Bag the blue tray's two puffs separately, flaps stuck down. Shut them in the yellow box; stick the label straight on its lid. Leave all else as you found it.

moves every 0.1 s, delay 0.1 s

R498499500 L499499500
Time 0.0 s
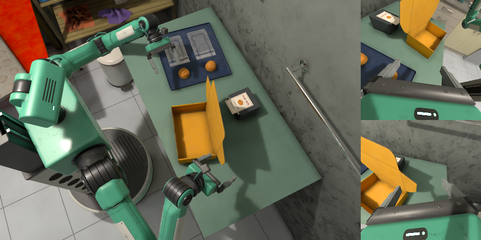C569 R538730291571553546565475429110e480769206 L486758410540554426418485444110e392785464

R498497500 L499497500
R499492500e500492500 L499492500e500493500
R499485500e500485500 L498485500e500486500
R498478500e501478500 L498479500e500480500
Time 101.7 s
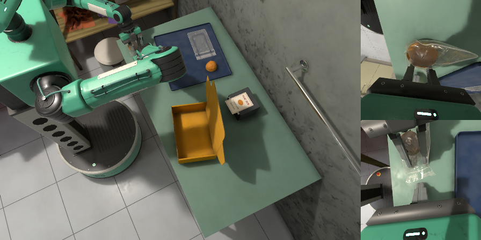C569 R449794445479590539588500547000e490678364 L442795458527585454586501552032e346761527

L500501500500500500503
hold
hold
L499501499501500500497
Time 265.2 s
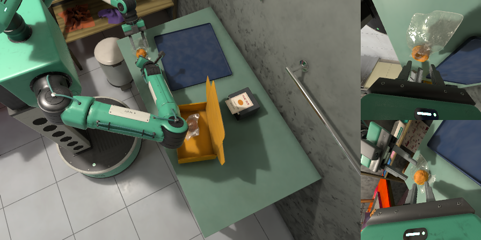C569 R451784444468554578583556495021e493717320 L445782461521582446593501536049e354741539

R500501497504489485503e505481510 L489501530499500500500
R500501497505490484505e503487507 L490504530499500499497
R500501497505490485500e502491505 L490506530
R499501497504490486503e502491506 L490507529
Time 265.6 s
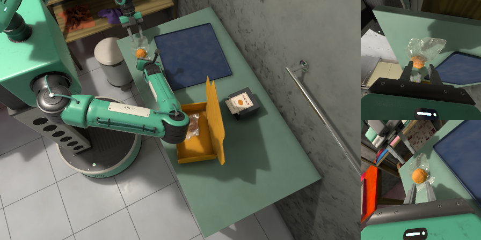C569 R451785443468556577592536512026e494712323 L440783474521581445593500536042e344736542

R500500497504491487500e502490506 L491509524
R499500497503492488504e502491504 L493512518
R499501498503493489500 L496513509
R499501499503493489510 L498512504501500500497
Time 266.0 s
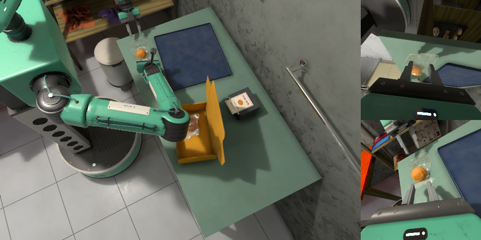C569 R452786443469558576595520524033e494710323 L438788482521581445593500536042e339734543

R500502498503492488500 L499507500501500501497
R499502498503492488521 L499502499
R498503501501494491500 L500499499500500500500
R498503502500496494513
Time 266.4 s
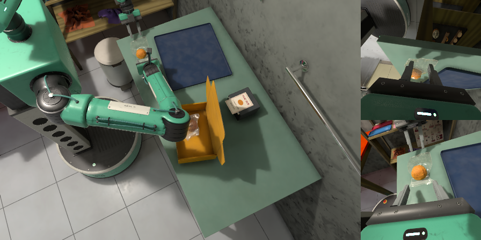C569 R452787442470559575594503535064e494710324 L438790482521581445593501536039e339735542

R498503503499498497500e501499510
R498503502e501499508
Re501498504 L499499499
R499499500500500499500
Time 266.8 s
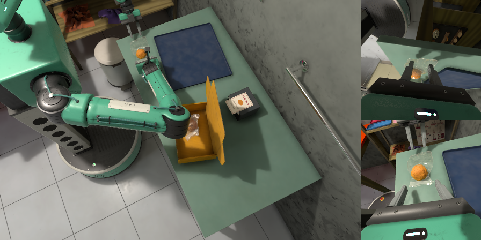C569 R451788444471561573593500537076e495710326 L438790482521581445593501536039e339735542

hold
R499500499
hold
hold
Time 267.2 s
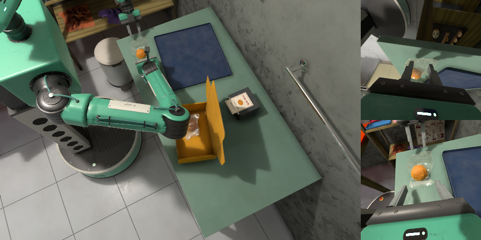C569 R451788444471562573593499537076e494711326 L438790482521581445593501536039e338735542

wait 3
R498501502 L502501496500500500496
R496503505 L504503493500500500490
R494504509 L506505490
R493505512500500500497 L507507490
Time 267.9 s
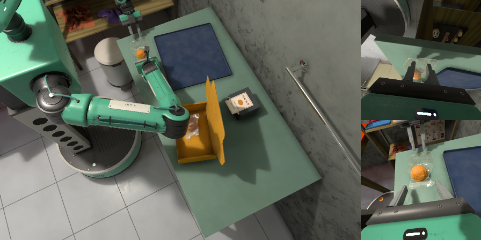C569 R450789445471562573593500537076e494712327 L439791481521581445593501536029e340736542

R493505512 L504507492
R494504511500500500497 L501506496
R494503509e499507512 L500505498
R495502508e499506510 L500504499500500500497
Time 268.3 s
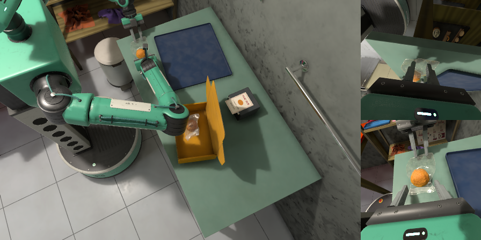C569 R448792451471562573593500537072e494718332 L440794478521581445593501536029e342739541

R496501507e499505509
R497501505e500502507
Re500500504
hold
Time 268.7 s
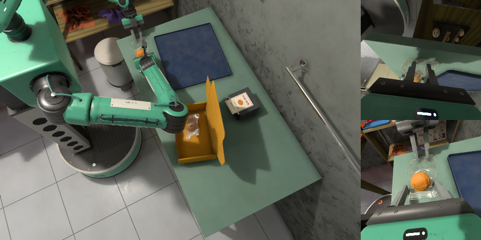C569 R447792454471562573593500537072e493720335 L441795478521581445593501536026e342739541

R500499499
hold
L499501499500500500503
hold
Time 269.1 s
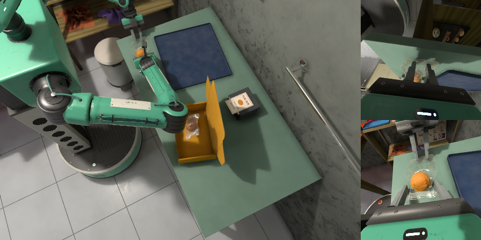C569 R447792454471562573593500537072e493720335 L441795478521581445593501536029e342739541

L499501499501500500497
hold
hold
hold
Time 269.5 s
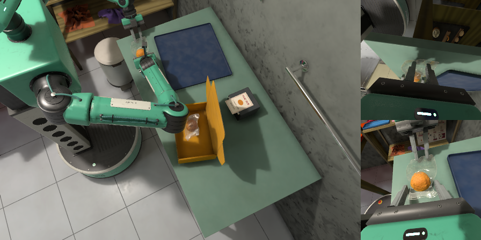C569 R447792454471562573593500537072e493720335 L441795478521581445593501536026e342739541

R499498499500500500497
R499496499 L499501499500500500500
R500496499500500500497
L500501499500500500503
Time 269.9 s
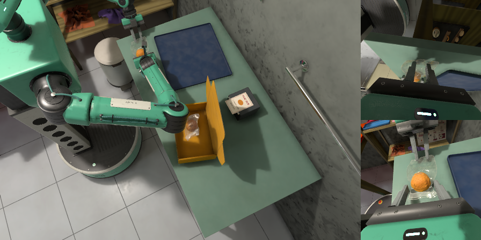C569 R447791454471562573593500537066e493720335 L441795478521581445593501536026e342739541

R499500499500500500497
hold
R499500499500500500497
hold
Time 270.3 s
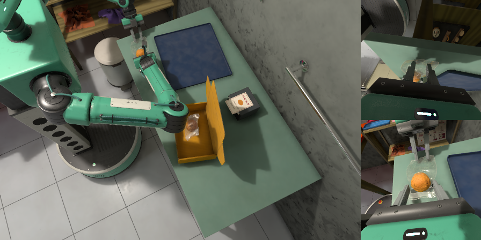C569 R447792454471562573593500537060e493719335 L441795478521581445593501536029e342739541

R500499499501500500497
hold
R499499499500501500497
hold
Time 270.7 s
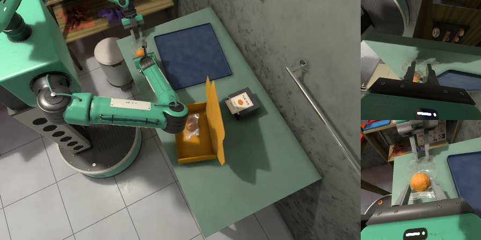C569 R447792454471561573593500537054e493720334 L441795478521581445593501536029e342739541

R499499499500500500497
hold
R500499499500500500497
R500500499
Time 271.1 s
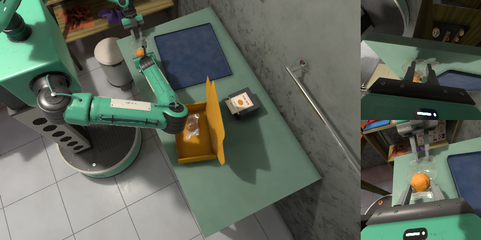C569 R447791454471562573593500537048e493720334 L441795478521581445593501536029e342739541

R499500499500500500497
hold
R499499499500500500497
hold
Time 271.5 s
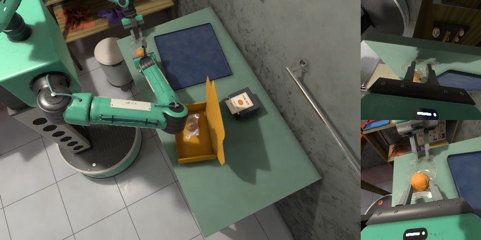C569 R447792454471562573593500537042e493720334 L441795478521581445593501536029e342739541

R500499499500500500497
hold
R499500500500500500497
hold
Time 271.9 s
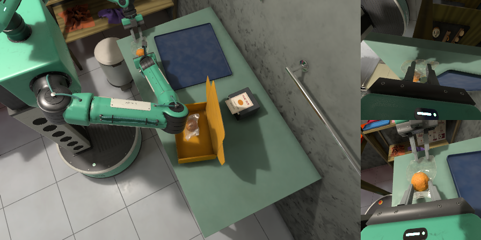C569 R447791454471562573593500537036e493720334 L441795478521581445593501536029e342739541

R499499499
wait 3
R500500498
R501500496
R501499495
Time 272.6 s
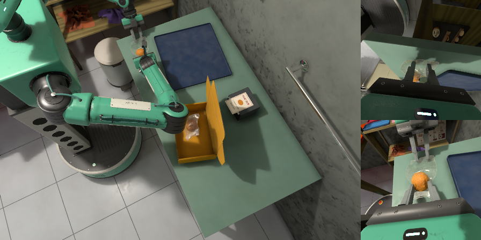C569 R447791453471562573593500537036e493720334 L441795478521581445593501536029e342739541

R501499494e502493498
R502499493e502492497
R502499493e501494497 L499501499
R501499494e501495497 L499501499500500500497
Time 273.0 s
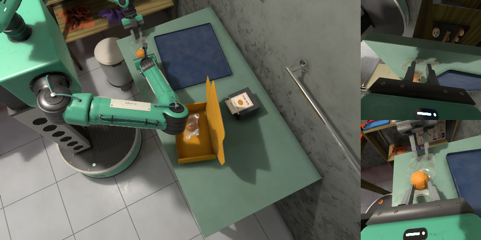C569 R448791451471562573593500537036e494718332 L441795478521581445593501536029e342739541

R501499494500500500503e501495498
R501499495500500499503e501495498
R501499495e501495499
Re501496500
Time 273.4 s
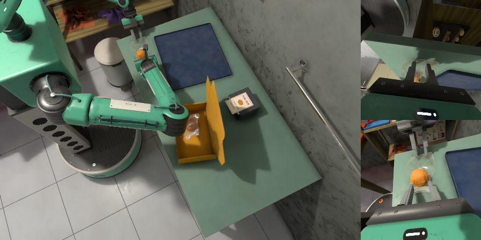C569 R449791449472562573593500537039e494717330 L441795478521581444593501536026e342739541

hold
hold
L499501499501500500503
hold
hold
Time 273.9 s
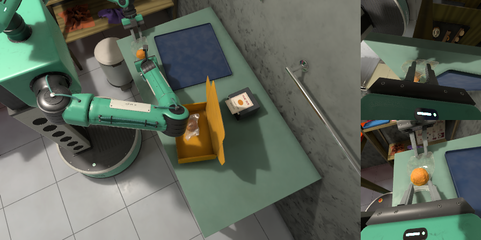C569 R449791449472562573593499537039e494717330 L441795478521581445593500536026e342739541

hold
R499500500501500501505 L499494499
R499500500501500501515 L499485499
R499499499501500500500 L500476497
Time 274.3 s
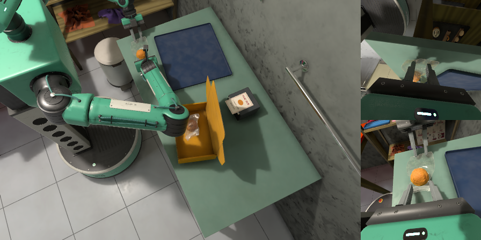C569 R449792449471561573593500537053e494717330 L441793478521581445593500536029e342739541

R498498499502500500508 L499474494501500501504
R498499500 L499477486502500502500e511494502
R498500501502500501505 L500483478503500502507e517498500
R498500502 L500490468505500503500
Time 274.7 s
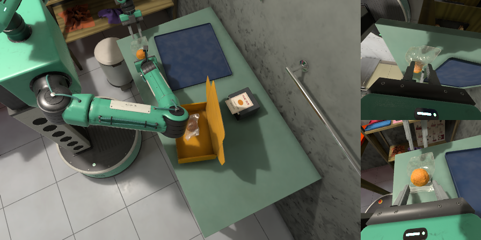C569 R448791449471560575593499537067e494718329 L440784475519582447593501536040e344736542

R497500503502500501500 L500495463506500504507
R497499505 L500496460507500505500
R496500506502500501500 L500497460507500505506
R497499506 L499497459507500504500
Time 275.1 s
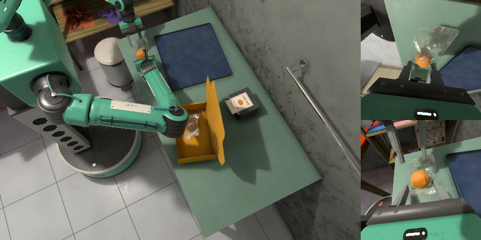C569 R448791451470558576593500537067e493720330 L441782459514588455593504536053e356740540

R497500505502500500500 L499498461507501504503
L500502467506501504500
L501508475506500504500
L501514485506500503500
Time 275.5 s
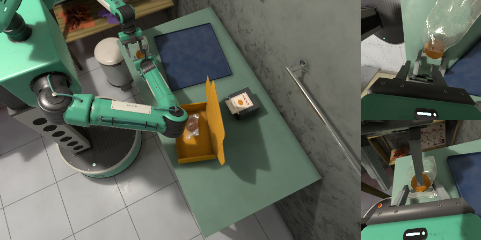C569 R447792453470556577593500537067e492723331 L441782445509593463593506536056e372745533

L500518492505500502500
L499517497504500501500
L499514499503501501500
L499511500
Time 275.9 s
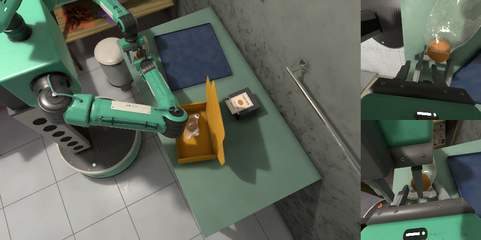C569 R447792453470556577593500537067e492723331 L441790442506595470593506536056e378748529

L499509500
hold
hold
L500499500
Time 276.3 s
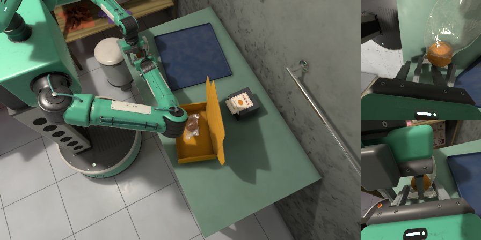C569 R447792453470556577593500537067e492723331 L441792442505595470593506536056e378749528

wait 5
R499498500
hold
hold
hold
L499503500501500500500
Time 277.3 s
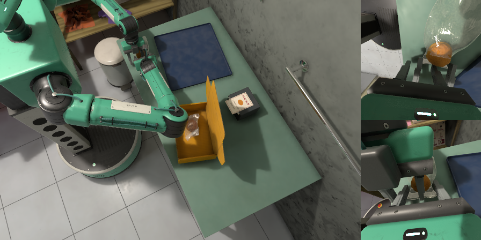C569 R447791453470556577593500537067e493723331 L441792442505595470593506536056e378749528

L499506501502500501500
L499507502
L499506501
hold
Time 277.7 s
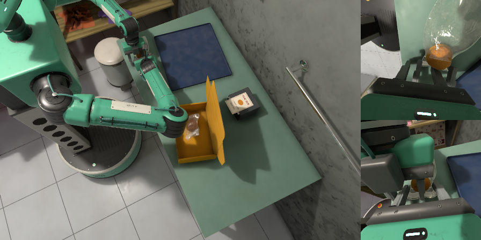C569 R447791453470556577593500537067e493723331 L441795443504596472593506536056e378750528

L498502500
hold
hold
R499500500500500500497
R499499500500500500496
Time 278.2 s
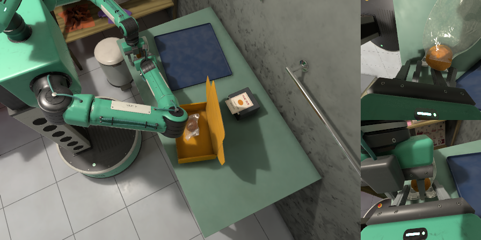C569 R447791453470556577593500537067e493723331 L441795443505596472593505536056e377750528

hold
R499499499500500500497
hold
R499499500500500500497
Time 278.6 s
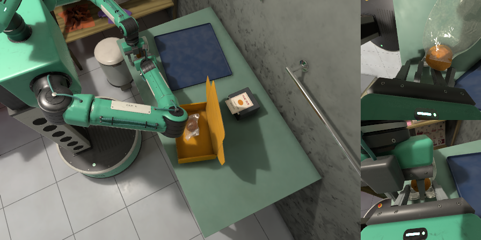C569 R447791453470556577593500537060e493722331 L441795443505596472593505536056e377750528

R499499500
R499500500500500500497
hold
R499499500500500500497
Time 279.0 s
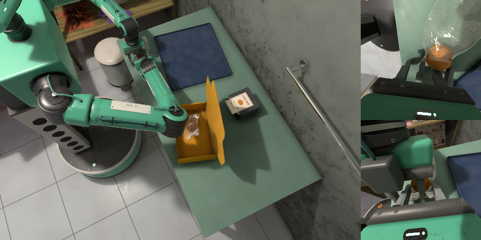C569 R447792453470556577593500537054e493722331 L441795443505596472593505536056e377750528

hold
R499499499500500500497
hold
R499499499500500500497
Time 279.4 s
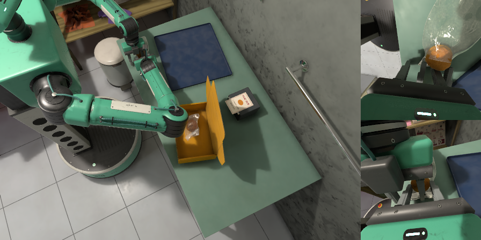C569 R447791453470556577593500537048e493722331 L441795443505596472593505536056e377750528

hold
R499500500500500500497
hold
R499500500500500500497
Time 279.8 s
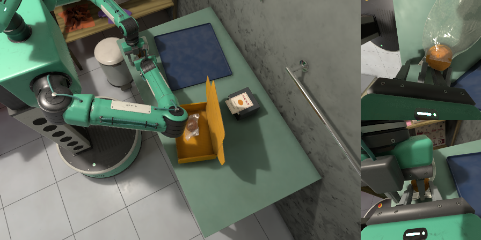C569 R447792453470556577593500537042e493722331 L441795443505596472593505536056e377750528

hold
R499499500500500500497
hold
R499499499500500500497
